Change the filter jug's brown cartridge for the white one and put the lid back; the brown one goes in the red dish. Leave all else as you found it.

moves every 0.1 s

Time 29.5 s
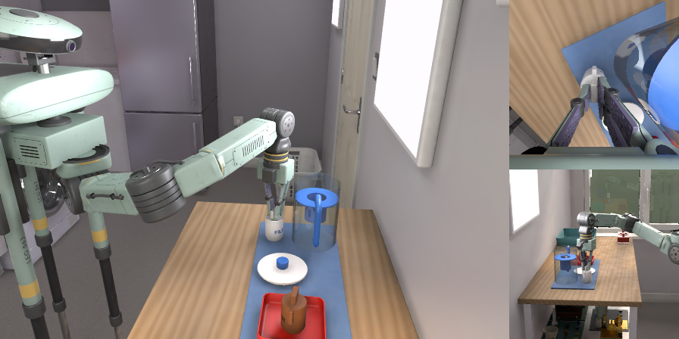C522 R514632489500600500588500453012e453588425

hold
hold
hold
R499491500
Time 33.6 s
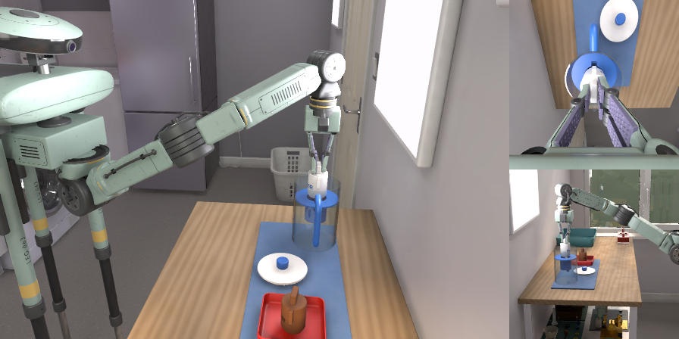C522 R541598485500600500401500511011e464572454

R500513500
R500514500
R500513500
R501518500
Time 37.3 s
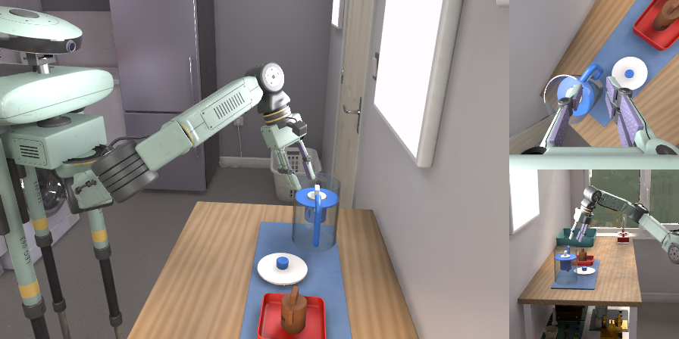C522 R527600466540591489422527443042e438576419

R480538474482475488503
R483544478482477489500
R485548481481478490500
R487550484480479490500
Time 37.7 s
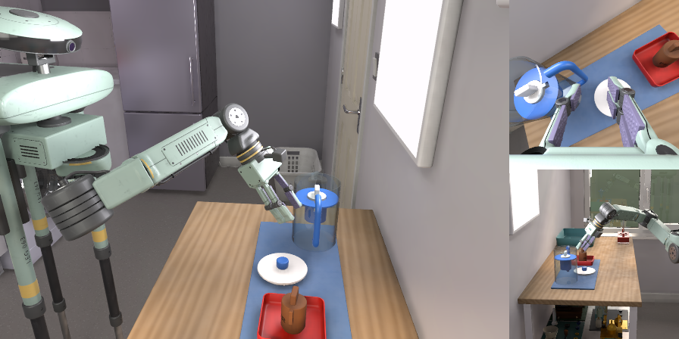C522 R520616456559579483450519415045e421588405

R488548486480480491503
R490537489484485493500
R493525493488490495500
R496513496494495497500
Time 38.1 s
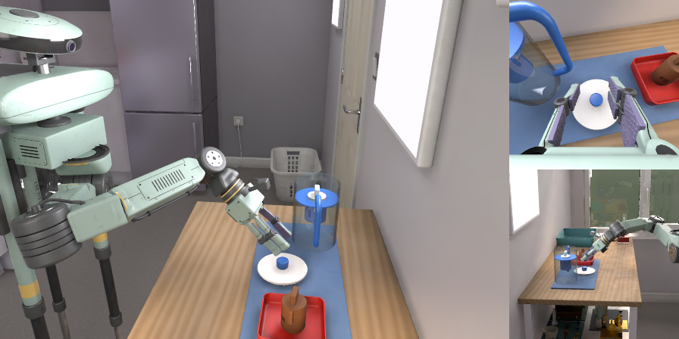C522 R516632452571567480472502404048e409597399

R499505499
hold
hold
R500506499
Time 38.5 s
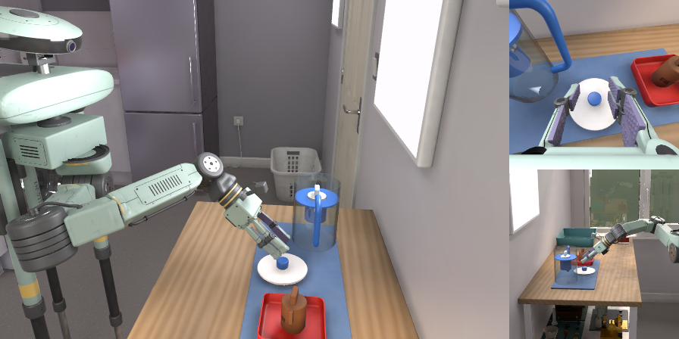C522 R516634451572566481474500403048e408598399

R500513499
R501518500
R501518500
R500516500
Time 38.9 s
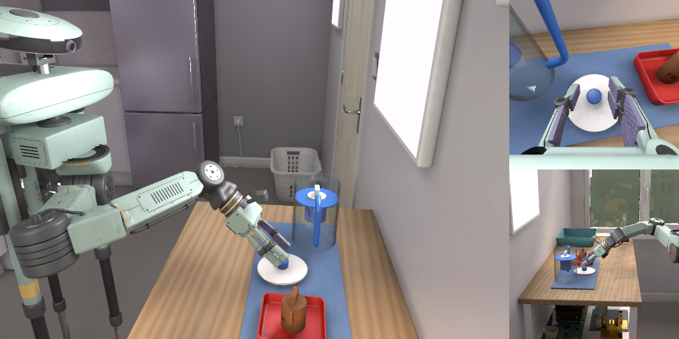C522 R516640451572566481474500404048e409601398

R499514500
R500509501
hold
hold
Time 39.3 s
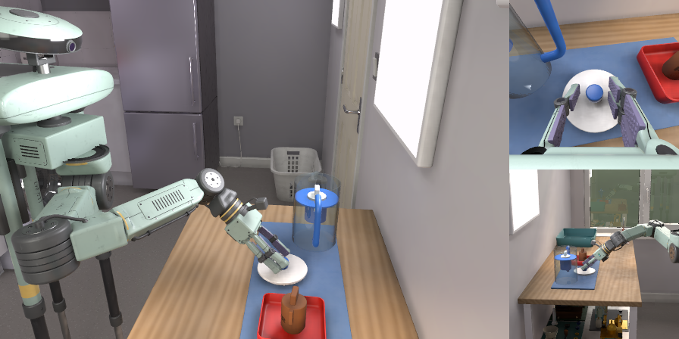C522 R516644451572566481474500404048e409603398

R499500500500500500460
R499500500500500500460
R500500500500500500460
R500500500500500500460
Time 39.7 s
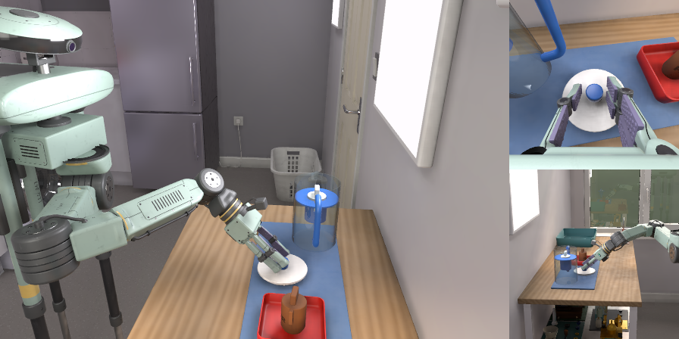C522 R516644451572566481474500404038e409603398

R500500500500500500462
hold
hold
hold
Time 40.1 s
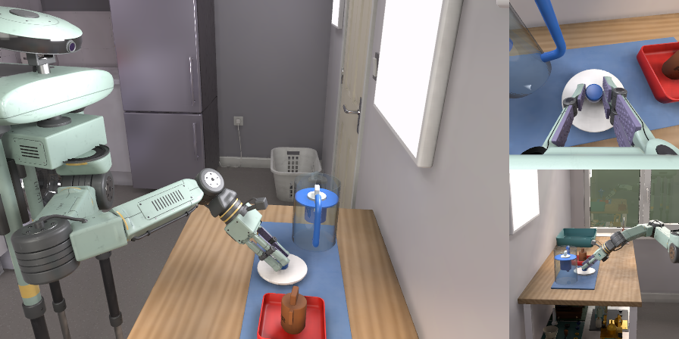C522 R516644451572566481474500404028e409603398

hold
hold
hold
hold
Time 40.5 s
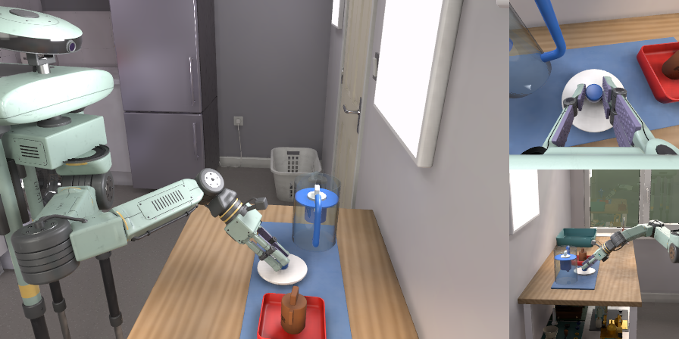C522 R516644451572566481474500404028e409603398

R500491500
R499481502500498501500
R498467506500494501500
R496457510500489501500
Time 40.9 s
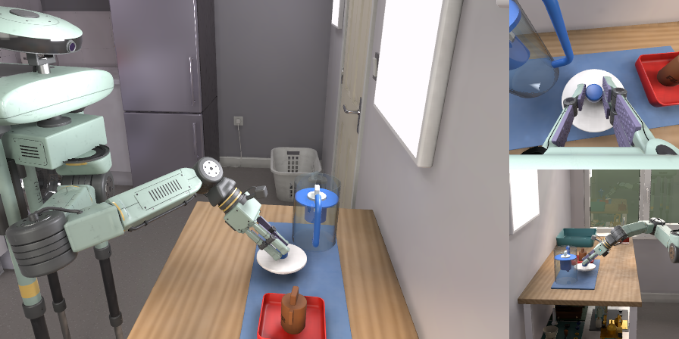C522 R515634453572567484479500402028e408600398

R495451512500486501500
R494448514500484501500
R493447516500485500500
R493447516500487499500
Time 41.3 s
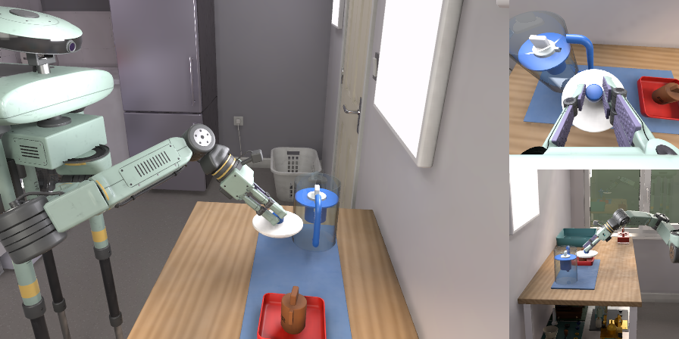C522 R512613459573568500500500400028e403593399

R494450515500489499500
R494454515500490499500
R495463512500492499500
R497475508500494499500
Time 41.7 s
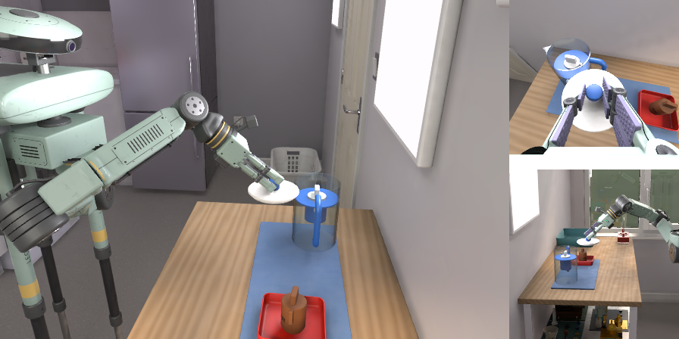C522 R510596464574567509512500401028e404588400

R499487504501496499500
hold
hold
hold
R506500503
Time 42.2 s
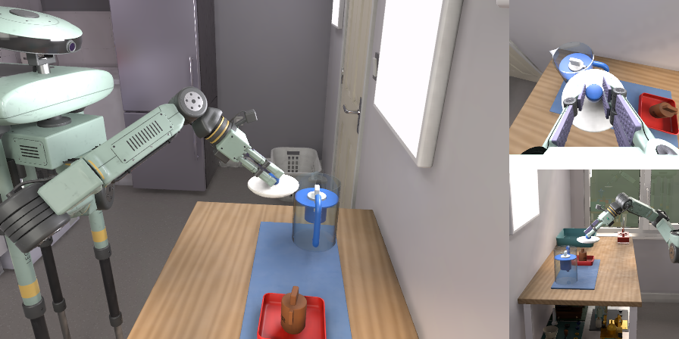C522 R510594465574566511515500401028e404588400

R513500508499501501500
R523500516499500502500
R530500521499500503500
R536499523500500503500
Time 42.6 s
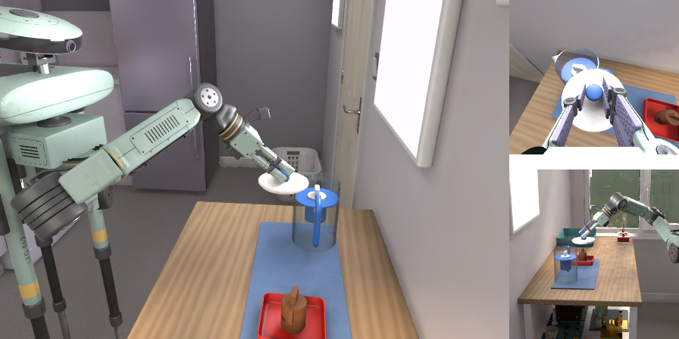C522 R518594470572569511515500401028e414583404

R538499524500500503500e550497519
R538499525500500503500e551501521
R536501524499500503500e544498523
R529500520e531495520
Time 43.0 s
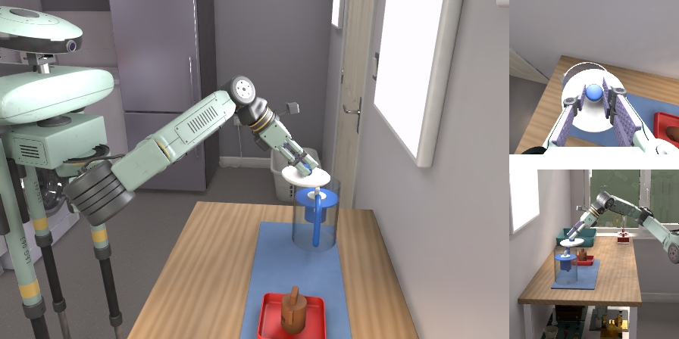C522 R533594480568573510515500401028e433581413

R520502515500500501500e525503514
R511507507e516511505
R505511503e510515500
R502509500e505511499
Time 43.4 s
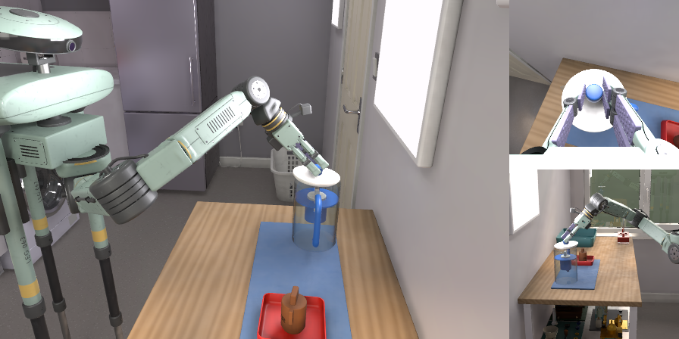C522 R539597484567573510515500401028e440584416

R502505500e503505500
R503503500e503502501
R504504501
R502504500500500497500
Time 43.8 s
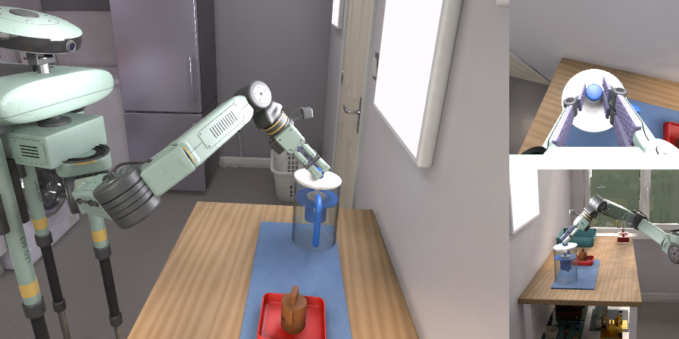C522 R540599485567573510515500401028e442586417

R499504500500500494500
R498505499501501493500
R499507499501500495500
R499509499500500497500
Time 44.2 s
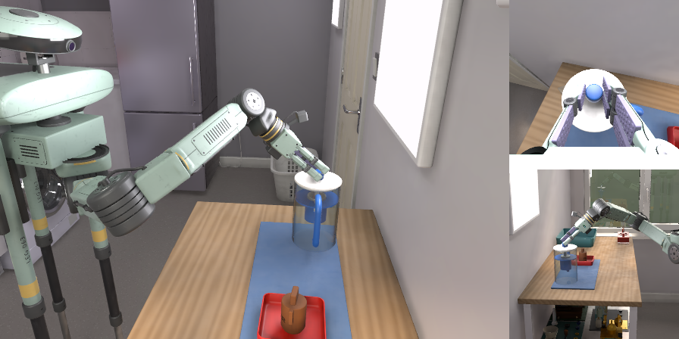C522 R540600485573567511515500401028e439589414

R500511499500500499500
R500509500
hold
hold
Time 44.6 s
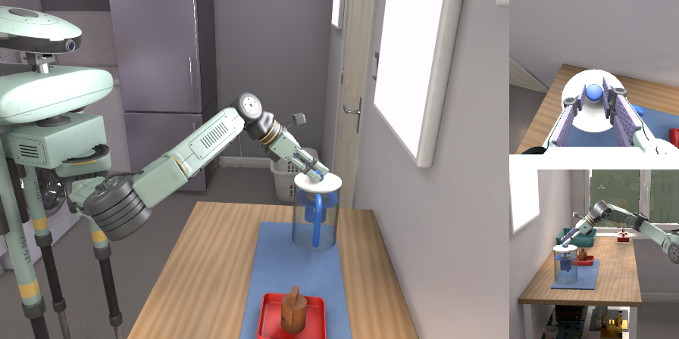C522 R539601485575565511515500401028e438590413

R501506499
R501503499
R501501500
R500500500499500502510
R500500500500500501509
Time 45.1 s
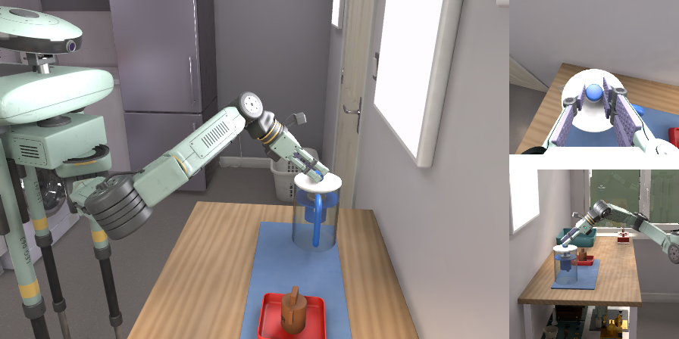C522 R539601485574566511515500401031e438590413

hold
hold
R500499500499500501513
R496492499
